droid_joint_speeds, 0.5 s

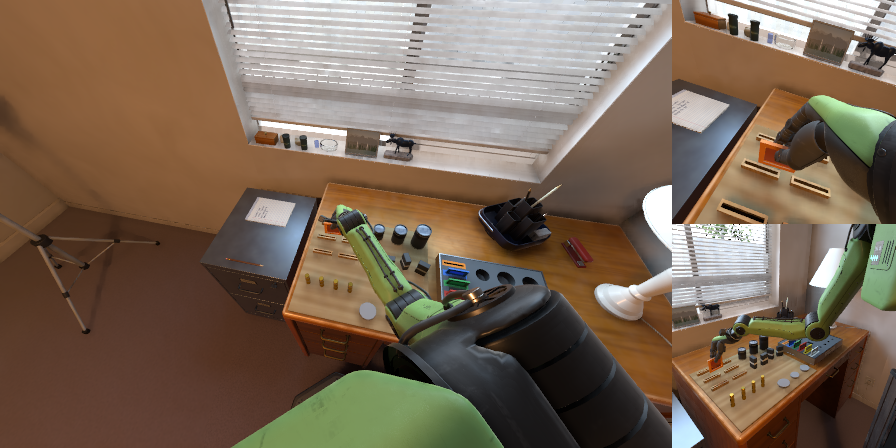R joints 15 14 77 -50 50, 606 -283 106, 27 24 -93, 75 -66 5, 0, tips 15 39 124, 24 53 126, 6 54 125, -10 41 58. Torso joints 824. Base. Head -28 52. Camera 117 -35 812, 54 -29 -79, -47 -88 0

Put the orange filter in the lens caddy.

[-0.67, 0.53, 0.52, 0.42, 0.56, 1.00, 0.000, 0.000, 0.000, 0.000, 0.000, 0.000, 0.000, 0.000, 0.000, 0.000, 0.000, 0.000, 0.000, 0.000, 0.000, 0.000, 0.00, 0.00]
